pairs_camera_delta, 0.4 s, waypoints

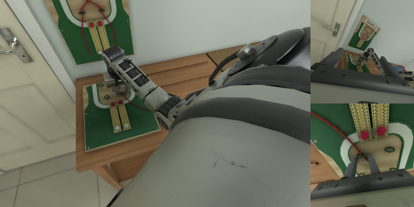R -154 -60 703, -4 50 87, -95 25 -19, 33. L -339 62 199, 9 -74 67, 94 -15 -29, 110. Base. Head -52 52. Camera 1342, 0 -62 -79

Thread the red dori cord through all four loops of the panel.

R: position x=+0 y=+0 z=+0 rotation rx=+0.1 ry=+0.0 rz=+0.0 grip=-32 | L: position x=+0 y=+0 z=+0 | base forward=+0 left=+0 turn_left=+0.0 | head pan=+0.1 tilt=-0.1
